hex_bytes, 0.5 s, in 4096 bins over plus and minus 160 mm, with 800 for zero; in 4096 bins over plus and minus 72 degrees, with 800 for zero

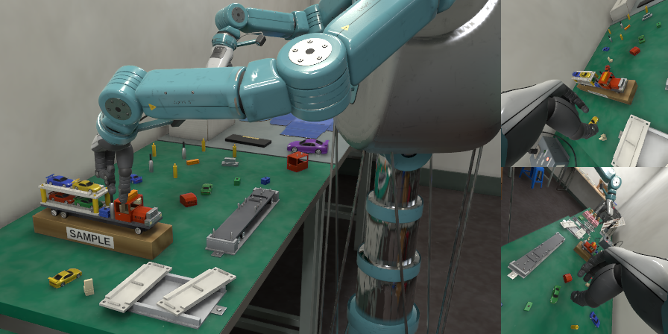R -76 352 1391, 0 100 0, -40 0 -92, 30, tips 15 24 125, 24 68 126, 6 69 125. L -234 392 902, 1 100 0, 63 0 -78, 16, tips 15 -24 125, 16 -67 126, 6 -43 74. Base. Camera 589, 0 36 93, 100 -1 0

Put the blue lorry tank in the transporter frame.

A0B6759E08007FF3FCB7B80081C8008008037F38007F98006D07E58B37FE8068B1EDD7FB8057FA7F480C801801801803800800800
